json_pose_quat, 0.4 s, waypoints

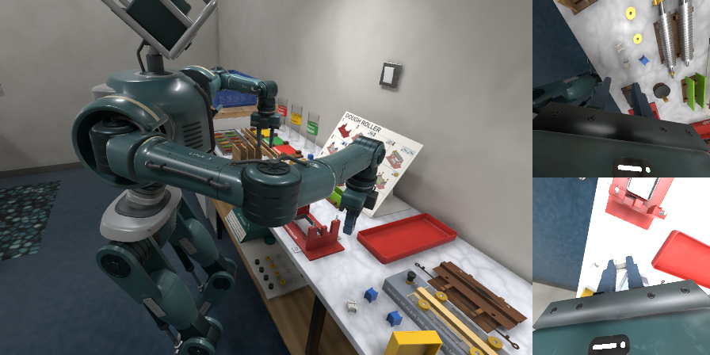R 536 -100 150, 0 2 -100, 43 90 2, 18. L 271 350 177, 1 0 -100, 99 -12 1, 36. Base. Camera 363 -700 597, -7 88 -48, 99 10 4
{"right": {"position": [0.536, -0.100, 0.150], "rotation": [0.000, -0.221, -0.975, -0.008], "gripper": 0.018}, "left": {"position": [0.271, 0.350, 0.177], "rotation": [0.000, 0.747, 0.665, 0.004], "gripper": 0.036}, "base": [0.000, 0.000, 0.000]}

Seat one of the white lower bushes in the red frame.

{"right": {"position": [0.518, -0.055, 0.149], "rotation": [0.000, 0.027, -1.000, -0.008], "gripper": 0.000}}
